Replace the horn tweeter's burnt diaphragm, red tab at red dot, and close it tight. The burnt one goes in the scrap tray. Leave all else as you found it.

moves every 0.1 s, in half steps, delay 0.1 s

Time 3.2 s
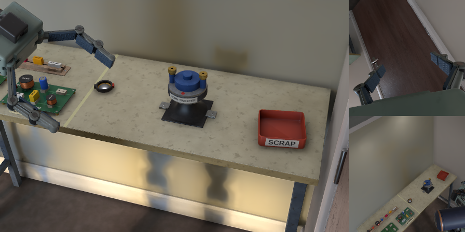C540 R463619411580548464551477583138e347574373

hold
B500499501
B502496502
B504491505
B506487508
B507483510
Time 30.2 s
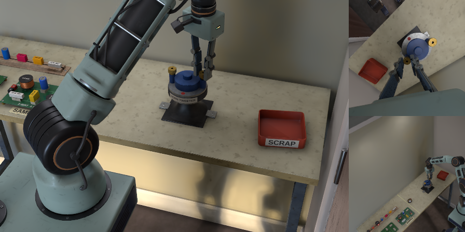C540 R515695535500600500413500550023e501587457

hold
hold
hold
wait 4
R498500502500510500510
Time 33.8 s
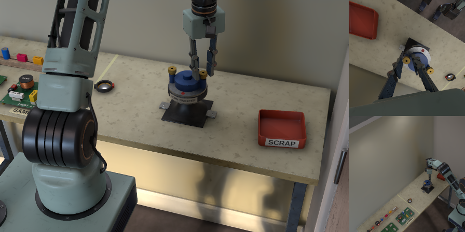C540 R515695535500600500402500479031e460584480

R500500500500610500500
R502500500500570500500
R500500500
hold
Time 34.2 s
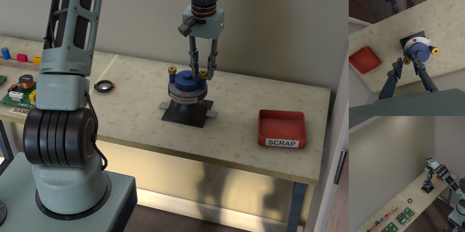C540 R515695535500600500409500540031e458586482

hold
hold
hold
R500500500500490500486
R500500500500472500500
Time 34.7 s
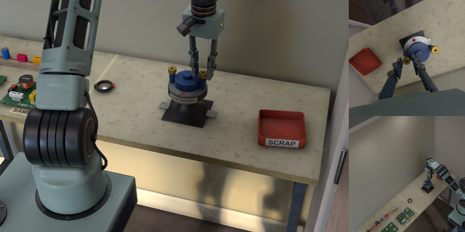C540 R515695535500600500409500540031e458585482

R500500500500436500500
R498500502500400500500
R498500502500386500500
R498500502500384502492
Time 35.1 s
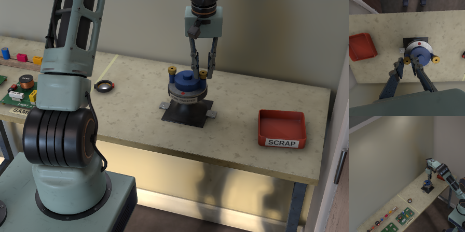C540 R516695535500600500401500486023e462583479

R498500502500382502500
R496500501500380500500
R496500501500380502500
R494500499498380502500
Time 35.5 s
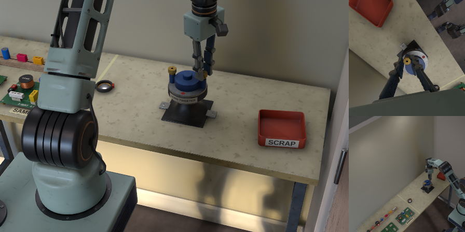C540 R516695535501600500448500415023e468581475

R494500499500382502500
R494500499498384502500
R494500497498382502500
R494500497498382502500
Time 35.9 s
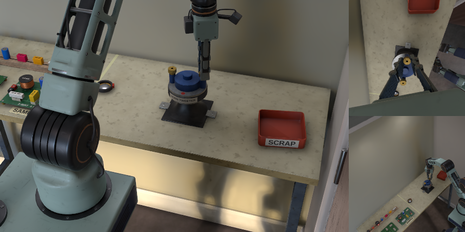C540 R516695536501600500533500406023e474580471

R495500495498384502500
R495500495496382501500
R495500495496382501500
R495500495496382501500
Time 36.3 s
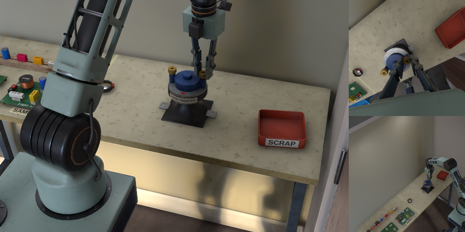C540 R516695536500600501590500456023e479580469

R497500493496382499500
R497500493498382500500
R497500493498384500500
R499498494498382500500
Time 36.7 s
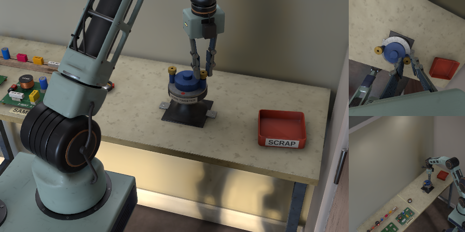C540 R515695536500600500585500552023e486581465

R499498494498384500500
R501498496498382500500
R501496496498384500500
R501496496498382500500
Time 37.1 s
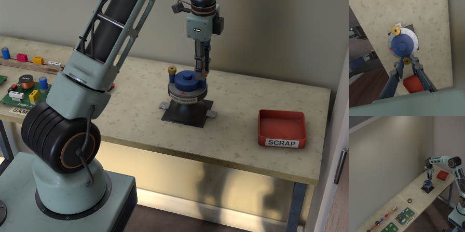C540 R515695536500600500514500599023e492583461

R500496498498384500500
R500496498498382500500e535516483
R500494498498382500500
R500494500498392500500
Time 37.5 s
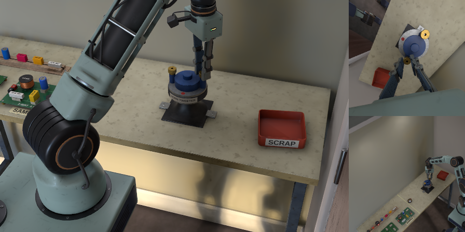C540 R515695535500600500432500574023e500586458

R500494500498432500500
R500494500500476500500
R498494500500496500500
hold
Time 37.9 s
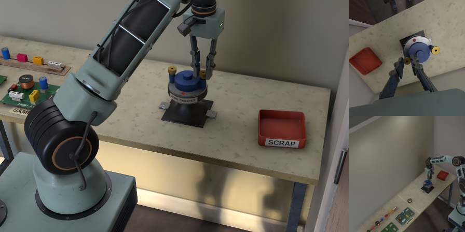C540 R515695535500600500408500540023e502587456

R500500500
hold
hold
hold
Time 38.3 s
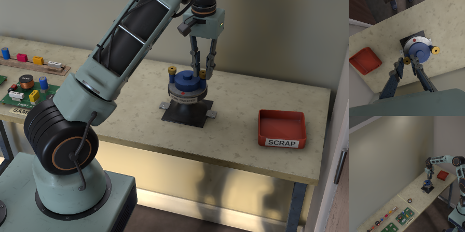C540 R515695535500600500408500540023e502587457

R498496500500512500510
R498494500500528500508
R498496500500564500500
R500502500500598500500
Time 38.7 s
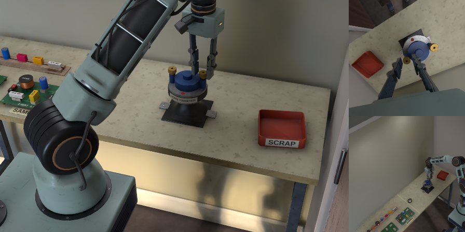C540 R515694535500600500416500554031e501586457

R500502500500614498500
R500500500500616498500
R500500500500618500500
R502500500500618500500
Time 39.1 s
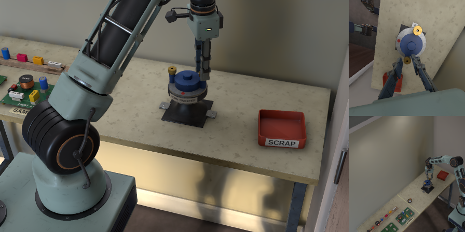C540 R515694535500600500485500599031e495583460

R502500500500618500500
R500500500500616500500
R500500500500618500500
R500500500500618500500
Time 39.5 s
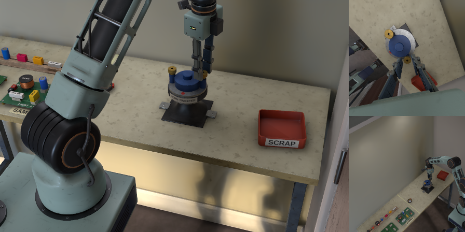C540 R515694535500600500567501574031e488581463

R498500500500616498500
R498500500500618498500
R500500500500618500500
R502500500500618500500
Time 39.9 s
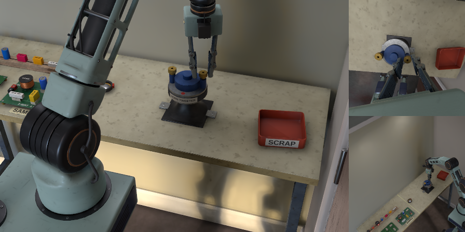C540 R515694535500600500599500484031e480580468

R500502500500618500500
R500502500500616500500
R500500498500618500500
R500500500500618500500
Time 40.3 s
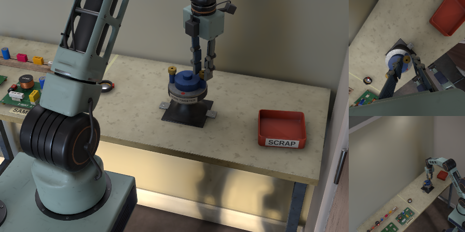C540 R515695535500600499549500413031e474580471

R500500500500616498500
R500502500500618498500
R500500500500616500500
R500500500500618500500
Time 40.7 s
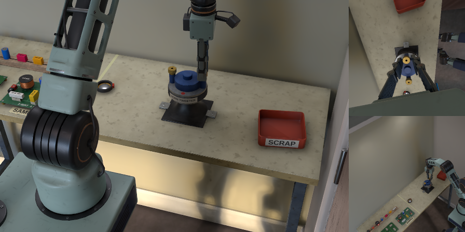C540 R515695535500600499465499406031e468581475

R500500500500618500500
R498502500500616500500
R500502500500618498500
R500502500500618498500
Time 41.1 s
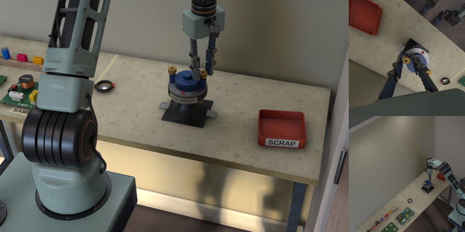C540 R515695535500600500405500469031e462583479

R500500500500616500500
R500500500500610500500
R500500500500568500500
R500500500500524500500
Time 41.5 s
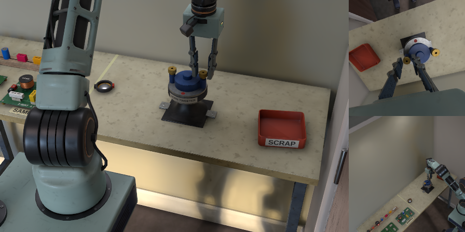C540 R515695535500600500408500540031e457586482

hold
hold
R500500500500488500486
R500500500500470500500
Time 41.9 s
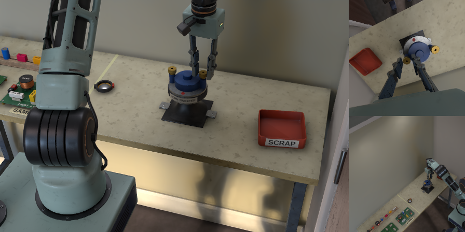C540 R515695535500600500409500541031e457586483

R500500500500436500500
R498500500500402500500
R498500500500386500500
R498500500500380500492
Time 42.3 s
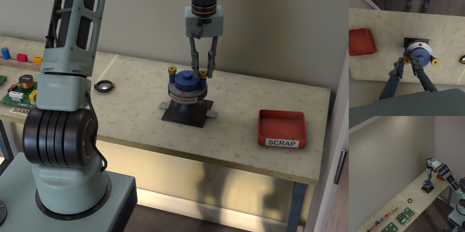C540 R516695535500600500403500476023e462583479

R498500500500380500500
R496500499498382500500
R496500499498382500500
R496500499500384502500
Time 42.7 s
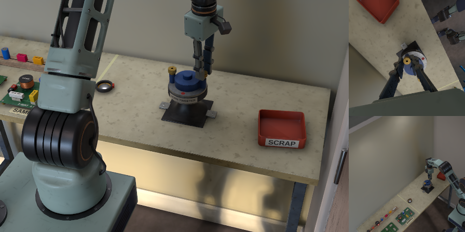C540 R516695535501600499458500409023e468581475

R496500499500382502500
R494500497498380502500
R494500497498384502500
R494500497498384502500
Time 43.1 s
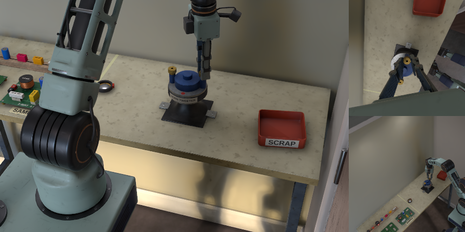C540 R516695535501600500543500410023e473580472

R494500497498382502500
R495500495496380501500
R497500495496382501500e535504483
R497500495496382499500
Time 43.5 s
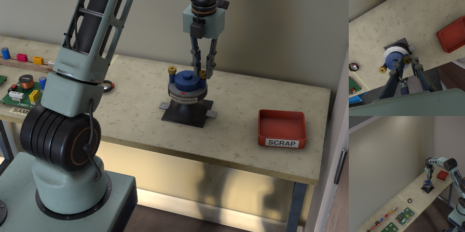C540 R516695536500600501594500466023e478580469

R497500495498382500500
R497500495498382500500
R497500495498384500500
R499500496498382500500
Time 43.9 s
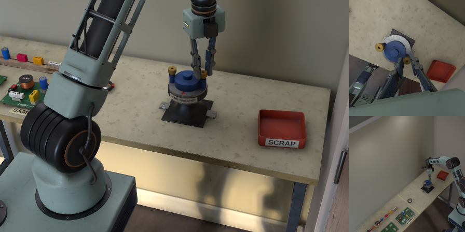C540 R515695536500600500579500561023e487581464

R499498496498384500500
R499498496498384500500
R499498496498380500500
R499498496498382500500
